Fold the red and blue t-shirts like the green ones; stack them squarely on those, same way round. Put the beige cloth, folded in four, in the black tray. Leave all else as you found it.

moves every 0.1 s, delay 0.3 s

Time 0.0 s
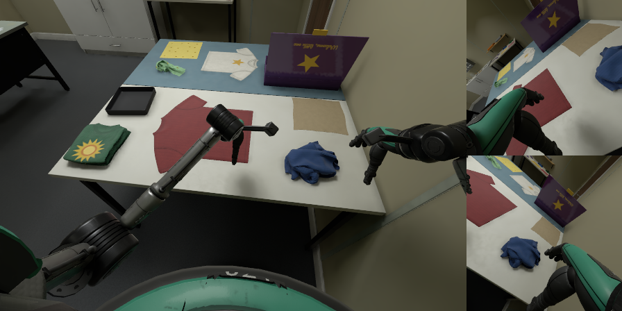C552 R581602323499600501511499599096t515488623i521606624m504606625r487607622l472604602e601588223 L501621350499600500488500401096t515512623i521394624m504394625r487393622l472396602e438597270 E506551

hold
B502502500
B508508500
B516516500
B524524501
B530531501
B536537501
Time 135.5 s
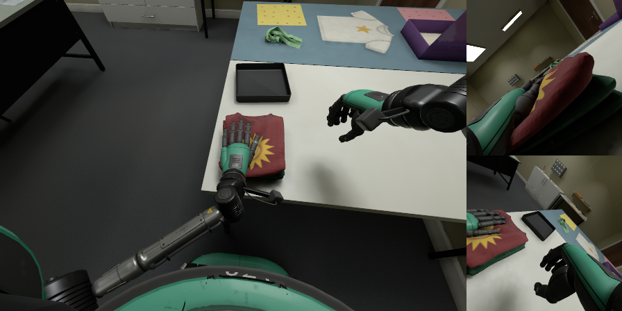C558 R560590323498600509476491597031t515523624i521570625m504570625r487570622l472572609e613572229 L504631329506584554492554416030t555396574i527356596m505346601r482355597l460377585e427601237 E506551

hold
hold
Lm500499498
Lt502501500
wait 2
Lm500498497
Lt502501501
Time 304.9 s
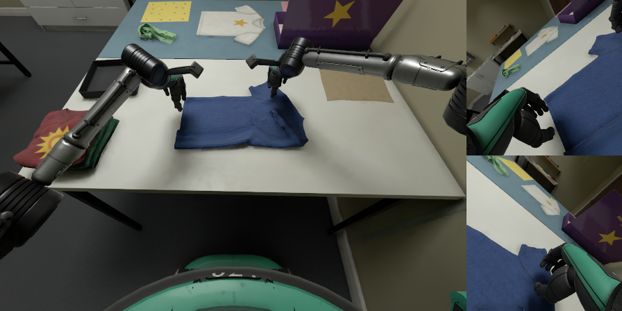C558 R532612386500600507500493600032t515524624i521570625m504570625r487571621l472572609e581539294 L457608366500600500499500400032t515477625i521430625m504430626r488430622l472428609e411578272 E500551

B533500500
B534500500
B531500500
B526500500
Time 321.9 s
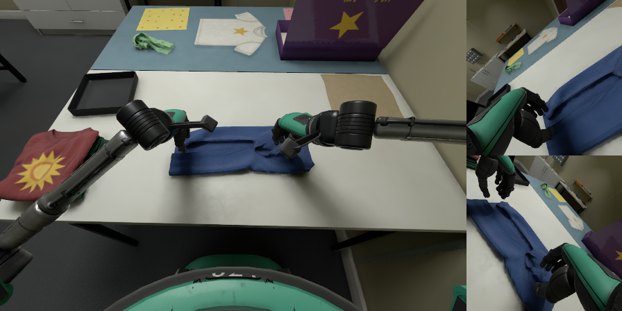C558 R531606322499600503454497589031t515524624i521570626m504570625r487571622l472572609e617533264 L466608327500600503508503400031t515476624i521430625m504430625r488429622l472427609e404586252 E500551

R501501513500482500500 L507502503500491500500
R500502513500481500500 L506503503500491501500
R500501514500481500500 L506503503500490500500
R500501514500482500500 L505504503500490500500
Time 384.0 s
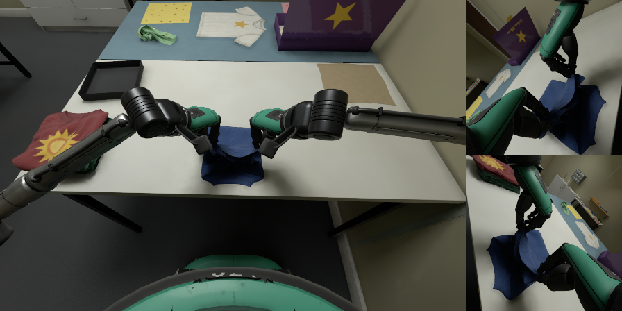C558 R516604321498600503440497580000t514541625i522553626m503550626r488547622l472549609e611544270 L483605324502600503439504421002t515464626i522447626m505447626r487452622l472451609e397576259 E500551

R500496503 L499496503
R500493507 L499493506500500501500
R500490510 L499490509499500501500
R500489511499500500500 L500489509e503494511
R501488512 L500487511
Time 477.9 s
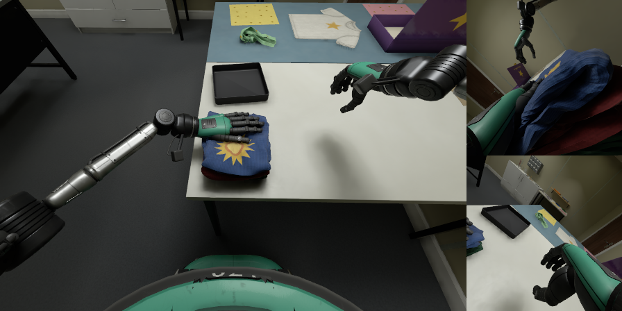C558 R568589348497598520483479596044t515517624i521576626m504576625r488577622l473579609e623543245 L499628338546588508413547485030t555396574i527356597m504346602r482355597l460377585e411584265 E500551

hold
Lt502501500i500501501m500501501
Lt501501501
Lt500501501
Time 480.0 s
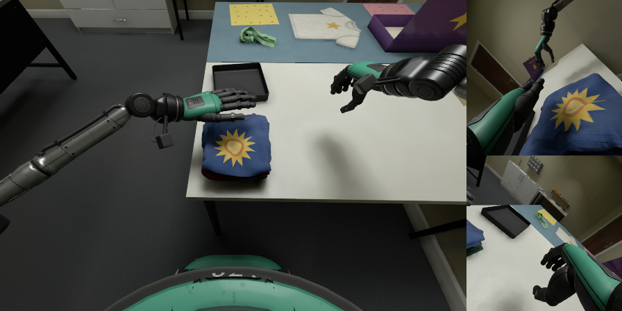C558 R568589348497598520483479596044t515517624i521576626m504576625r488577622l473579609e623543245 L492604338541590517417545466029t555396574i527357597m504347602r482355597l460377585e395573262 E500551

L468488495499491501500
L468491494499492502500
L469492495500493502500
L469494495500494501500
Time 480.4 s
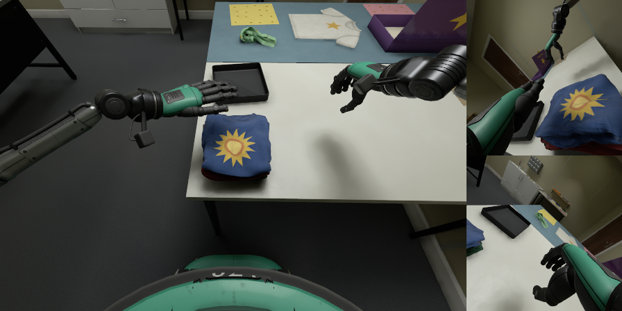C558 R568589348496598520483479596044t515517624i521576626m504576625r488577622l473579609e623543245 L480598336538590521422543455029t555396574i527357597m504347602r482355597l460377585e386566255 E500551

L471496495499494501500
L473497496499494501500
L476498496499495501500
L484499497500497500500
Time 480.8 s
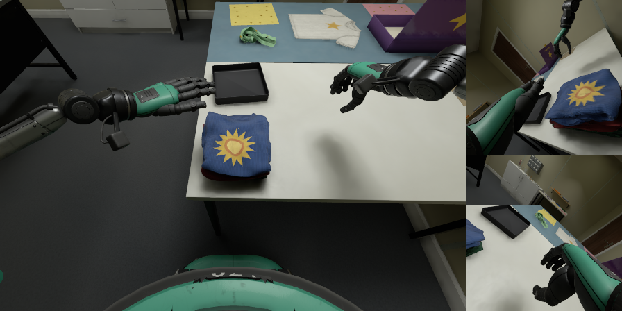C558 R568589348496598520483479596044t515517624i521576626m504576625r488577622l473579609e623543245 L466594334533591525427542446029t555396574i527357597m504347602r482355597l460377585e377555245 E500551

L493499499
hold
hold
L500500500
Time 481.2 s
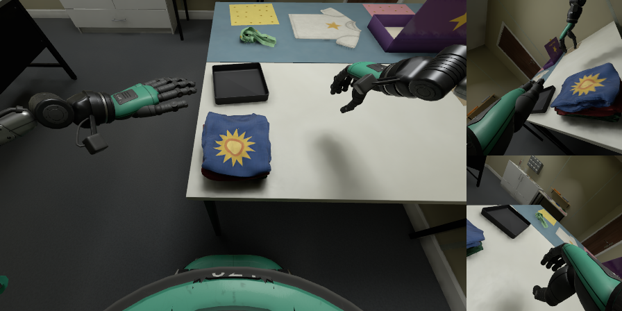C558 R568589348497598520483479596044t515517624i521576626m504576625r488577622l473579609e624543245 L458594333531591526430541441029t555396574i527357597m504347602r482355597l460377585e374549241 E500551

Lt501500500
Lt514512507i499506507m500503504r500501501
Lt523538524i497518517m500513512r501507508l502502503
Lt510568540i496526521m500528518r503517515l504505507
Lt472588543i496525517m500540518r504524518l508512512
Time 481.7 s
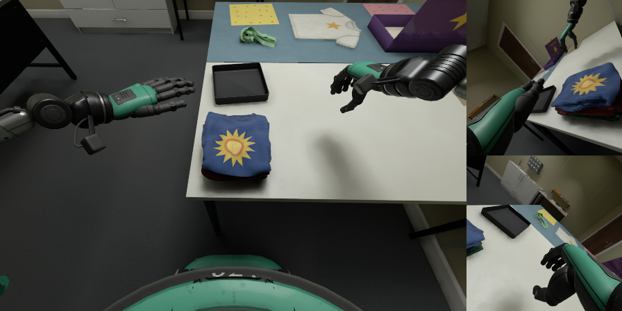C558 R568589348497598520483479596044t515517624i521576626m504576625r488577622l473579609e623543245 L457594333531591526430541441029t555396574i527357597m504347602r482355597l460377585e374549241 E500551

Lt441581527m500531511r504523514l509513512
Lt453549510i498513506m500518504r502515508
Lt470525498r501514505l504506504
Ll502504503
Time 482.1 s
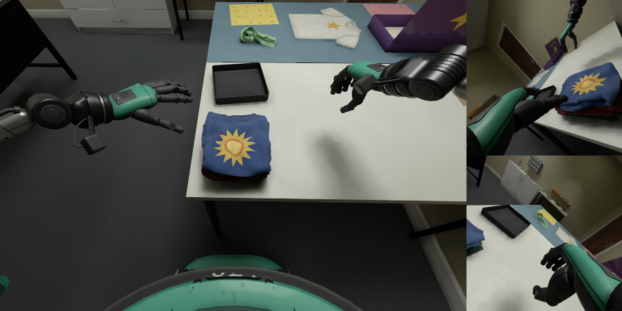C558 R568589348497598520483479596044t515517624i521576626m504576625r488577622l473579609e623543245 L457594333531591526430541441066t569460615i523382618m504375621r485372612l464383592e374549241 E500551

R501500501t500496500i500504500m500504500r500503500l500504500 L499499500t493497500i500505502m499505500r500509502l502506504
R504502504t500491500i500510500m500509500r500509500l500509500 L496498501499498501500t497489501i500509501m499510500r500511501l501508504
R507505507t500486500i500514500m500514500r500514500l500511499 L493497503499496501500t499488501i500512501m500512500r500513500l501509504
R509507509499499500500 L491496504498495501500t500489500i500512500m500512500r500512500l501507503
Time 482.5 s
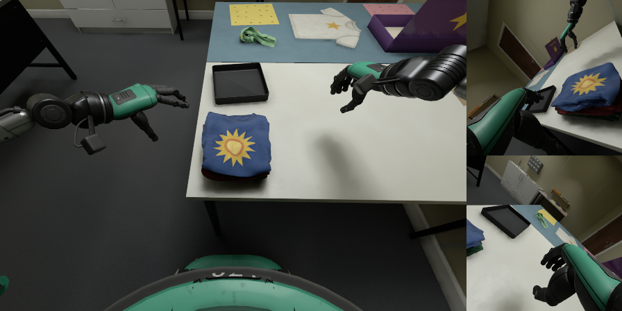C558 R568589348497598520483479596044t515517624i521576626m504576625r488577622l473579609e623543245 L457594333531591526430541441096t518511624i521394624m505393625r487392621l471395601e374549241 E500551

R511507511 L490495505498495501500t500490499i500511499m500512500r500512500l500505502
R512507512499499500500 L489494505498495502500t500490500i500511500m500512500r500513500l500508503
R513509513499499500500 L488493505498494502500t500488500i500512500m500512500r500512500l500512502
R514510514498499500500 L487493506498493502500t500488500i500513500m500512500r500512500l500516502
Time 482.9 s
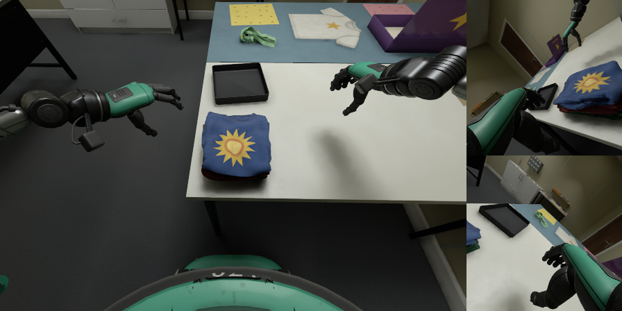C558 R571590350497598520482480596069t515505624i521589626m504589626r488590622l472590609e623544245 L455593334529592526432539438076t515498625i521407626m504406625r487406621l472404606e373547241 E500551

R515510515 L486493506498493502500t500490500i500510500m500511500r500505500l500513500
R516510516499499499500 L485493507497492502500t500497500i500502500m500501500r500505500l500507500
R517510517499499499500 L484493507497492502500t500502500i500501500m500501500r500501500l501500500
R517510517498499499500 L484492507497492502500t500499500i500501500m500502500r500503500l500501500
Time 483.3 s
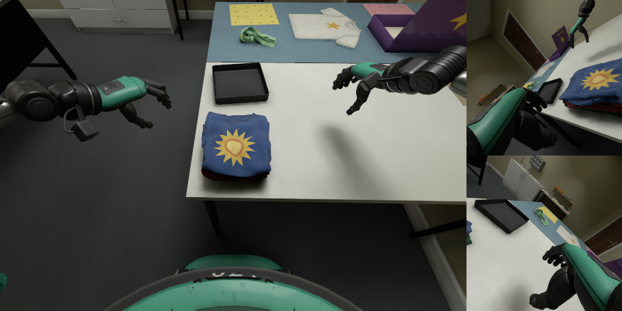C558 R576594356496598518481482596073t515503624i521590626m504591625r488591622l472591608e622546248 L450590336525593526437536431048t515484625i521422625m504421625r487421622l472418609e373545240 E500551

R516511517 L484492507498492502500t500490498i500507499m500505499
R516511517499499500500 L485492507497492502500t500499500i500501500m500501500r500501500l500501500
R517511517499499500500 L485493507497492502500t499500500m500500501r500501500
R516511516498499499500 L485493506497493502500t500503501m500500501l500501500
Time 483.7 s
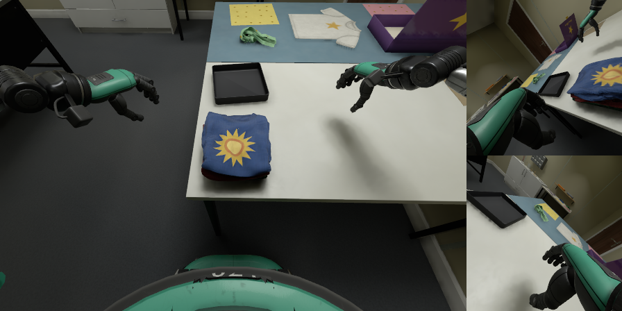C558 R583598362497599515479484597073t515503624i521590626m504591625r488591622l472591608e619549252 L443588339519595524444531423040t515481625i521426625m504426625r487425622l473424609e372542240 E500551

R515510515 L485493506498493502500l500501500
R514509514499499499500 L486493506498493502500
R514508513499499500500 L487494506498493502500
R513508513499499500500 L489494505498494502500
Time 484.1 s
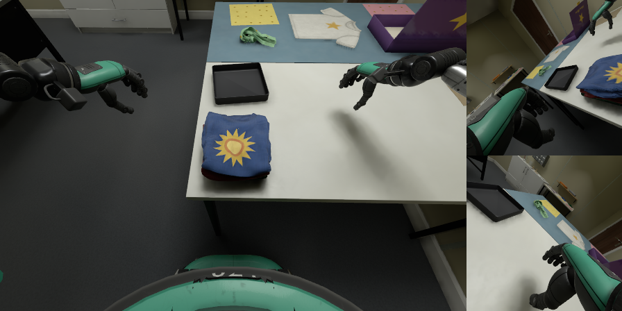C558 R589603369497599513478487597073t515503624i521590626m504591625r488591622l472591608e616552258 L437585341514596522452526416036t515478624i521428625m504428626r488427622l472425609e372541240 E500551

R511507512 L490495504498495501500
R509506510 L491495504498496501500
R508504507499500499500 L493497503499497501500
R504502504 L496498502500498501500
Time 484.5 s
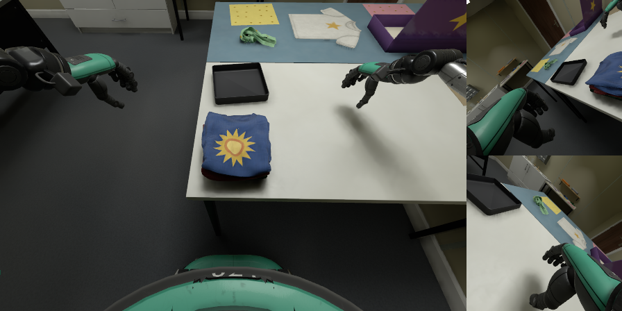C558 R595607375497599511476489596073t515503624i521590626m504591625r488591622l472591608e611555264 L431582344509597521460523411036t515478625i521428625m504428626r488427622l472426609e372541241 E500551

R502501501
L500499500
hold
hold
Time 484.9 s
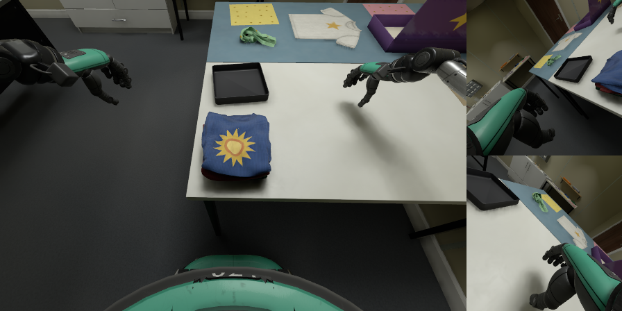C558 R598609378497599510476490597073t515503624i521590626m504591625r488591622l472591608e609556266 L429581345508598519463521409036t515478625i521428625m504428626r488427622l472426609e372541241 E500551

hold
B500499500
B501495500
B502488500
B503479500
B504470500
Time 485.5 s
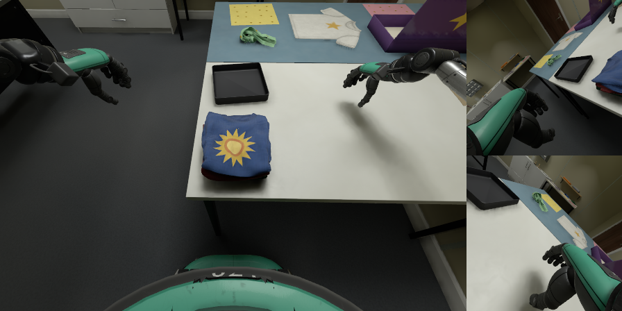C558 R598609378498599510476490597073t515503624i521590626m504591625r488591622l472591608e609556266 L429581345507598520464521409036t515478625i521428625m504428626r488427622l472426609e372541241 E500551

B506463500
B507456500
B507449499
B508443499
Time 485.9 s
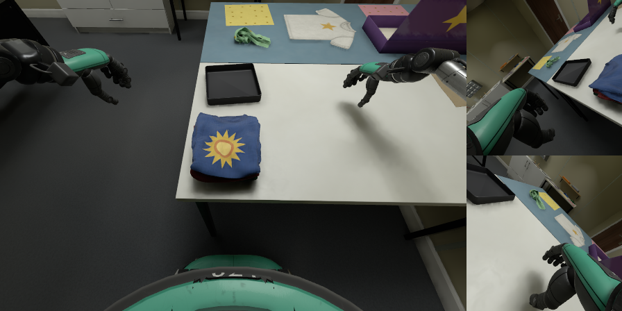C558 R598608378498599510476490597073t515503624i521590626m504591625r488591622l472591608e608556266 L429581345508598520464521409036t515478625i521428625m504428626r488427622l472426609e371541241 E500551

B509439499
B510435500
B510431500
B511428500
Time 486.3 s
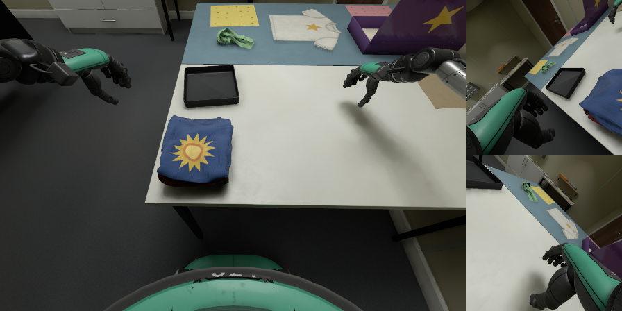C558 R598608378498599510476490597073t515503624i521590626m504591625r488591622l472591608e607556266 L429581345508598520464521409036t515478625i521428625m504428626r488427622l472426609e369541241 E500551

B511426499
B511426499
B510427499
B510428500
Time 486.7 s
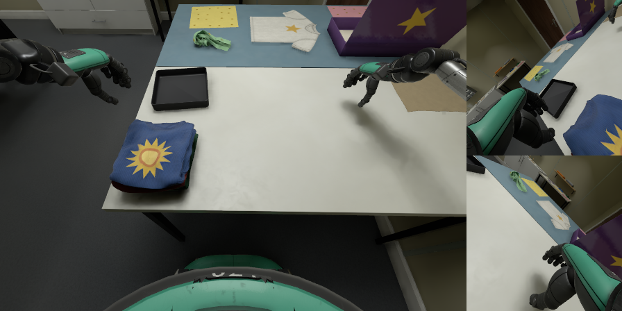C558 R598609378498599510476490597073t515503624i521590626m504591625r488591622l472591608e610556267 L429581345508598520464521409036t515478625i521428625m504428626r488427622l472426609e372541241 E500551

B510430500
B510434500
B510439499
B509443499
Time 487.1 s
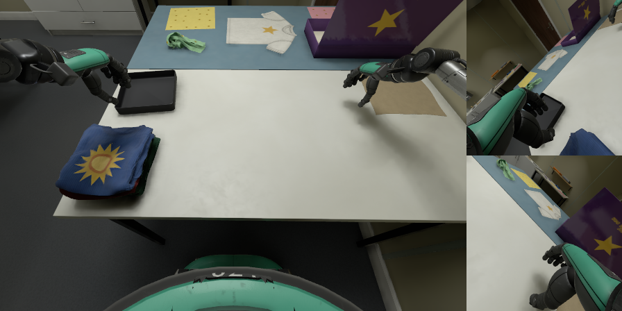C558 R598609378498599510476490597073t515503624i521590626m504591625r488591622l472591608e606556266 L429581345507598520464521409036t515478625i521428625m504428626r488427622l472426609e368541241 E500551

B508449500
B506455500
B505463500
B504470499
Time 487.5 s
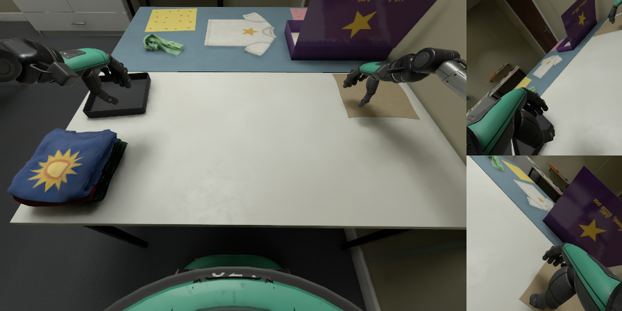C558 R598609378498599510476490597073t515503624i521590626m504591625r488591622l472591608e606556266 L429581345507598519464521409036t515478625i521428625m504428626r488427622l472426609e369541241 E500551

B503478500
B502486500
hold
L498500499
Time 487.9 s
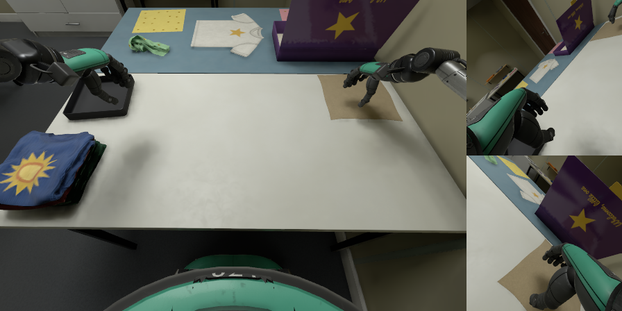C558 R598609378497599510476490597073t515503624i521590626m504591625r488591622l472591608e607556266 L428581345507598520464521409036t515478625i521428625m504428626r488427622l472426609e370541241 E500551

hold
hold
hold
hold
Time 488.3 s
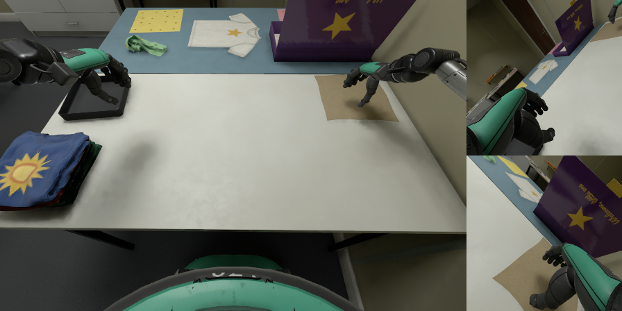C558 R598609378498599510476490597073t515503624i521590626m504591625r488591622l472591608e609556266 L429581345507598520464521409036t515478625i521428625m504428626r488427622l472426609e372541241 E500551

hold
hold
hold
R499502501
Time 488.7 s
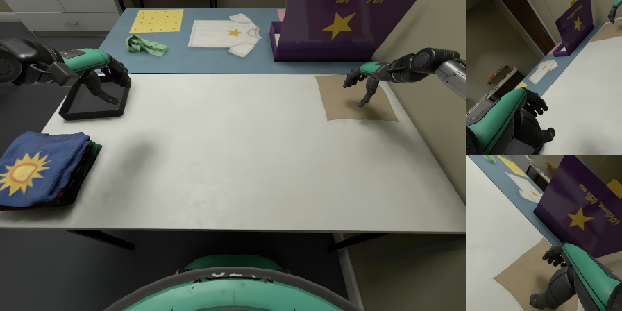C558 R598609378498599510476490597073t515503624i521590626m504591625r488591622l472591608e609556266 L429581345507598520464521409036t515478625i521428625m504428626r488427622l472426609e372541241 E500551

R498504502499500500500
R497506503
R496506503499500499500
R496508503499500499500
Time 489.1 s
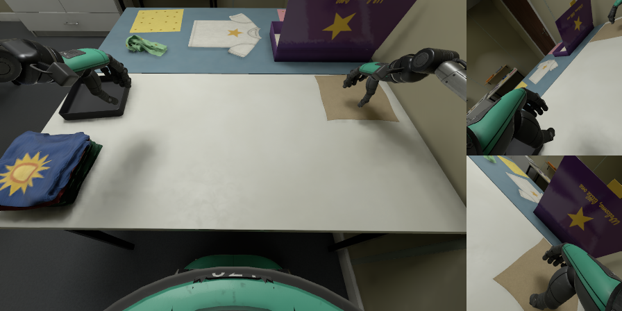C558 R598609378498599510476490597073t515503624i521590626m504591625r488591622l472591608e609556267 L429581345507598520464521409036t515478625i521428625m504428626r488427622l472426609e372541241 E500551

R495509504498500500500
R496510504498500500500
R496510504
R497511503498501499500
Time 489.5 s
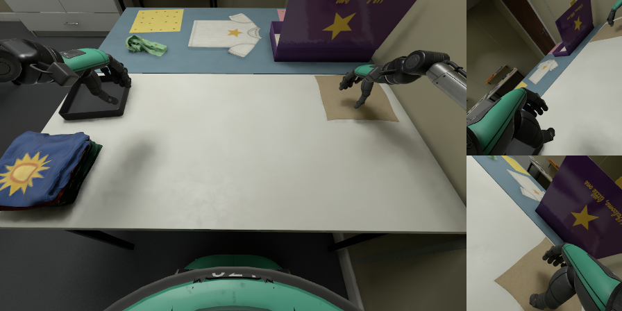C558 R596613380498600507476492597073t515503624i521590626m504591625r488591622l472591608e606557270 L429581345507598520464521409036t515478625i521428625m504428626r488427622l472426609e372541241 E500551

R497511502
R498511501498500499500
R499511501
R499511501499500500500
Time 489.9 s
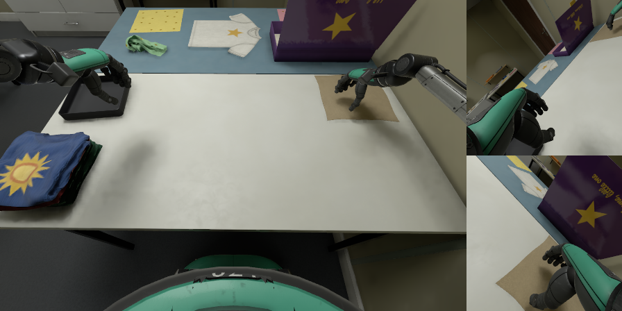C558 R595617381499600505477495597073t515503624i521590626m504591625r488591622l472591608e603558272 L429581345507598520464521409036t515478625i521428625m504428626r488427622l472426609e372541241 E500551

R500510501
R499510500
R500509500
R500507500
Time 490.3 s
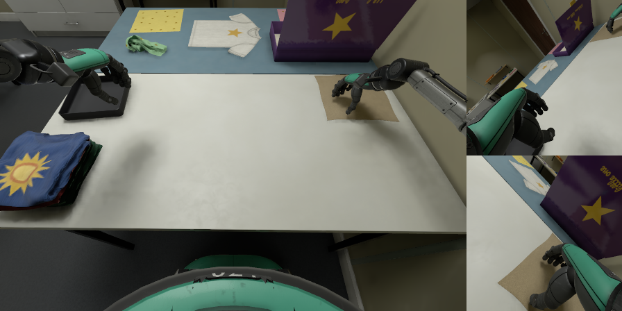C558 R594621381499600503476497597073t515503624i521590626m504591625r488591622l472591608e601559274 L429581345507598520464521409036t515478625i521428625m504428626r488427622l472426609e372541241 E500551

R500505500
R500503500
R500503500
hold
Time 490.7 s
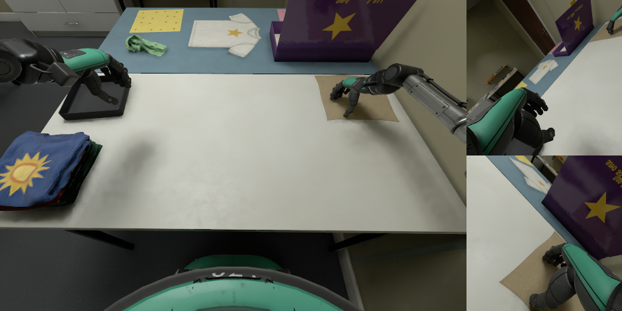C558 R594625381499600503476497597073t515503624i521590626m504591625r488591622l472591608e600561274 L429581345507598520464521409036t515478625i521428625m504428626r488427622l472426609e372541241 E500551

hold
hold
R495502497500500500500t500501501
R490502495
R486502493t501502501
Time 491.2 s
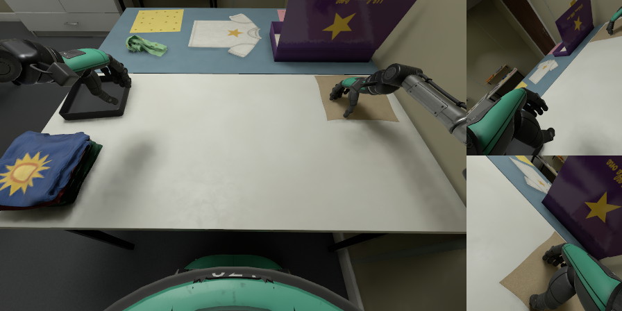C558 R594625382499600503476497597074t515502624i521590626m504591625r488591622l472591608e599561275 L429581345507598520464521409036t515478625i521428625m504428626r488427622l472426609e372541241 E500551

R484502492t502502500
R483503491t503502500
R482503491t503501500
R481502490
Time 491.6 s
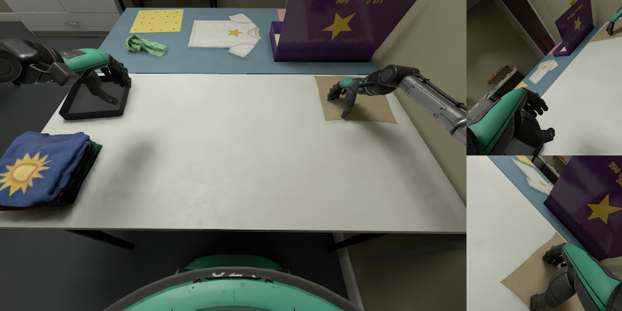C558 R591625380500600503476497597073t513502625i521590626m504591625r488591622l472591608e601561273 L429581345507598520464521409036t515478625i521428625m504428626r488427622l472426609e372541241 E500551

R480502490t503500500
R479502490t503500500
R478502489e505499494
R477502488
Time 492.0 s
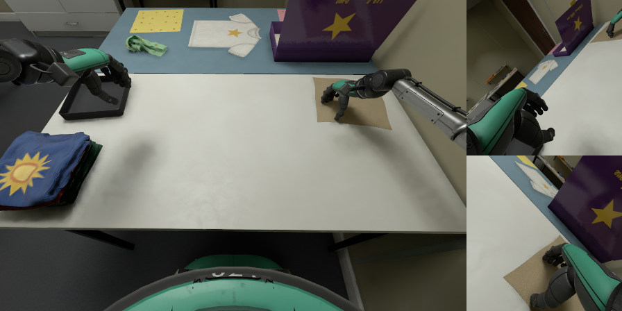C558 R584625377500600503476497597072t514504625i521590626m504591625r488591622l472591608e603562270 L429581345507598520464521409036t515478625i521428625m504428626r488427622l472426609e372541241 E500551

R476502488500499500500t502500500
R475502488
R474502487
R473502487t501500500
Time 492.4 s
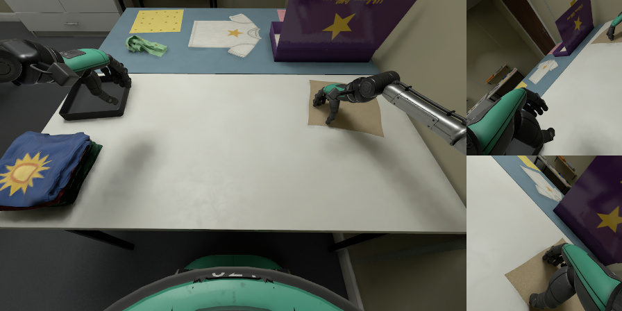C558 R576625373500600503476497597072t516503624i521590626m504591625r488591622l472591608e605562268 L429581345507598520464521409036t515478625i521428625m504428626r488427622l472426609e372541241 E500551

R472502486
R471502486
R471502486
R471502486
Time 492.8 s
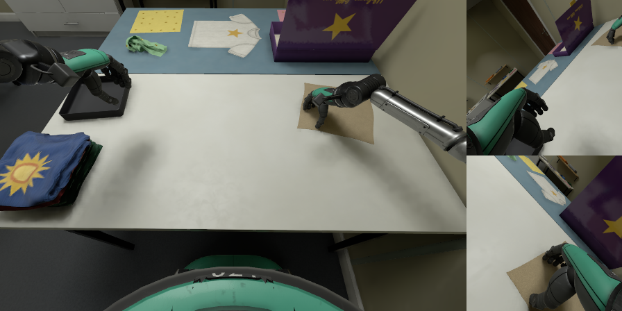C558 R564625368500600503475497597073t516503624i521590626m504591625r488591622l472591608e605564266 L429581345507598520464521409036t515478625i521428625m504428626r488427622l472426609e372541241 E500551

R470502485
R469502485t500500501
R469502485
R469503485501499500500
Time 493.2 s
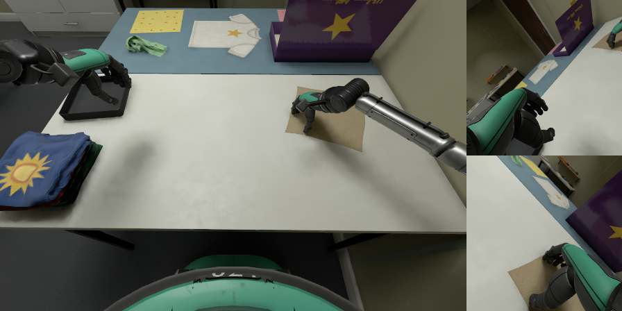C558 R553625362500600502475498597073t516503624i521590626m504591625r488591622l472591608e604566266 L429581345507598520464521409036t515478625i521428625m504428626r488427622l472426609e372541241 E500551

R469503485t502501500e494506502
R469503484
R469503485t503502500
R468503485t503502500
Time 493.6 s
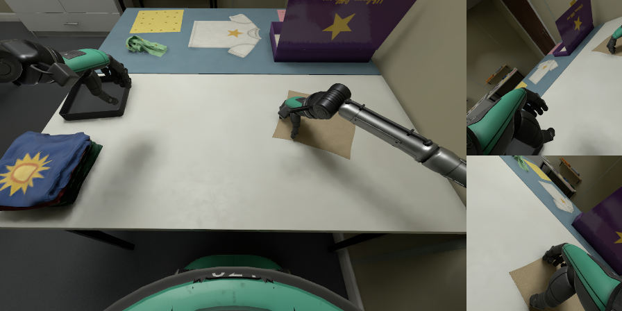C558 R542625358500600503475497597074t514502625i521590626m504591625r488591622l472591608e602568266 L429581345507598520464521409036t515478625i521428625m504428626r488427622l472426609e372541241 E500551

R469503485
R469503484t504501500
R470503484
R471503485
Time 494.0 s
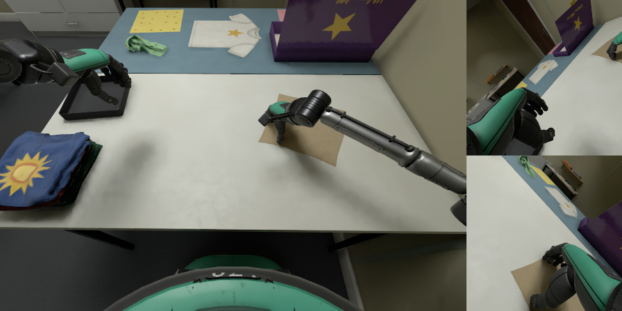C558 R530625352500600503474497597073t514503624i521590626m504591625r488591622l472591608e598571268 L429581345507598520464521409036t515478625i521428625m504428626r488427622l472426609e372541241 E500551

R471503486t503500500
R471503486e486507505
R472503486
R473503486500499500500
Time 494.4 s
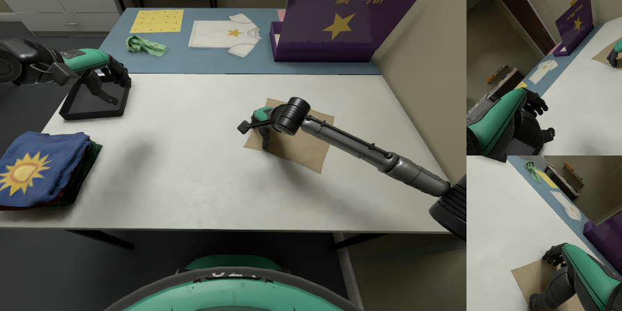C558 R517625346500600503474497597072t515503624i521590626m504591625r488591622l472591608e592576269 L429581345507598520464521409036t515478625i521428625m504428626r488427622l472426609e372541241 E500551

R473503486
R474503487
R475503488
R476503488t502500501
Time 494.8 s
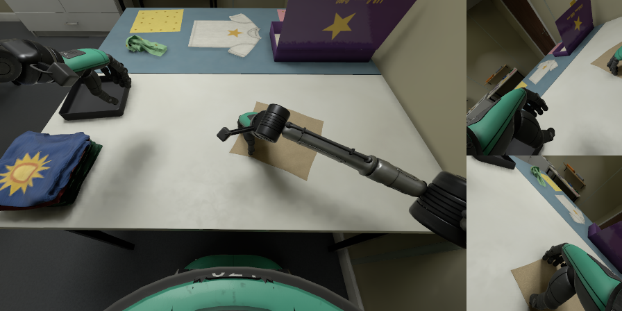C558 R507625341500600503474498597073t515503624i521590626m504591625r488591622l472591608e587577271 L429581345507598520464521409036t515478625i521428625m504428626r488427622l472426609e372541241 E500551

R477503488
R478503489
R480503489
R481503490501500501500t501503500i500499500m500499500r500495500l500498501
